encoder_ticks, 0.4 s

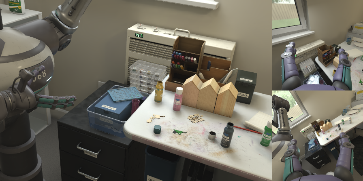R joints 144 88 43 141 -11 -26 41, 244 -98 375, 23 97 -7, 89 -23 -40, 83, tips 0 -50 96, 8 49 97, -8 49 97. L joints 144 13 -129 134 -59 96 148, 52 505 479, 55 83 -7, 81 -56 -16, 83, tips 0 50 96, 8 -49 97, -8 -49 97. Torso joints 319. Camera 592 -519 660, -33 81 -48, 91 41 7
3690,3054,2541,3652,1928,1754,2512,83,0,-50,96,8,49,97,-8,49,97,3683,2192,581,3569,1379,3142,3731,83,0,50,96,8,-49,97,-8,-49,97,319

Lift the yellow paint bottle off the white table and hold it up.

3658,3016,2540,3624,2002,1759,2414,83,0,-49,96,8,49,96,-8,49,96,3718,2201,618,3542,1412,3112,3709,77,0,42,99,8,-42,99,-8,-42,99,319
